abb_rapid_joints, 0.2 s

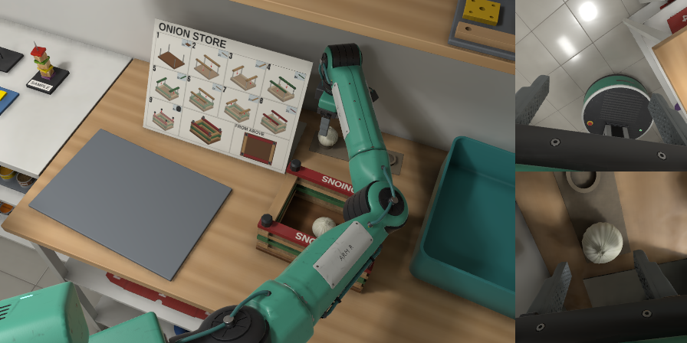R joints 60 65 -41 58 -112 101 123, 586 -718 92, -1 0 -100, -67 74 1, 70. L joints 100 42 -89 88 97 -98 47, 645 251 212, 0 0 -100, 0 -100 0, 110. Torso joints 617. Base. Camera -114 -180 1060, 52 -25 -81, -40 -91 2
T_ROB_R: MoveAbsJ [60.2,64.9,-41.0,57.6,-112.1,101.2,123.4], vmax, fine, tool0;
T_ROB_R: g_MoveTo 69.7;
T_ROB_L: MoveAbsJ [99.6,42.3,-88.7,88.4,96.8,-97.9,46.6], vmax, fine, tool0;
T_ROB_L: g_MoveTo 110.0;
Set_torso [616.8];
Set_base [0.0,0.0,0.0];

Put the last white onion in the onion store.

T_ROB_R: MoveAbsJ [59.4,65.1,-41.0,57.9,-111.8,100.4,123.6], vmax, fine, tool0;
T_ROB_L: MoveAbsJ [99.6,42.3,-88.7,88.3,96.8,-97.9,46.6], vmax, fine, tool0;
